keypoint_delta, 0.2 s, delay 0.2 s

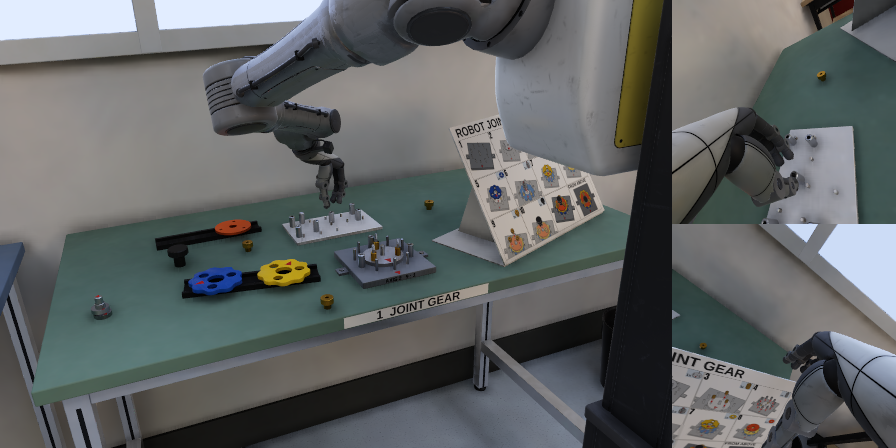R 501 161 1271, 0 100 0, -35 0 94, 104, tips 9 -10 133, 25 112 135, 7 113 135, -11 113 131. L -34 445 1274, 0 100 0, -53 0 -85, 23, tips 15 -31 134, 25 -70 135, 7 -70 135, -11 -43 71. Base. Camera 514, -2 37 93, 100 5 0

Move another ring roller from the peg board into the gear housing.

R500500499500499500500499500t500500500i500500500r500500500 L497508503501499504496499497t500500500i500500500m500500500r500499500 B500500500
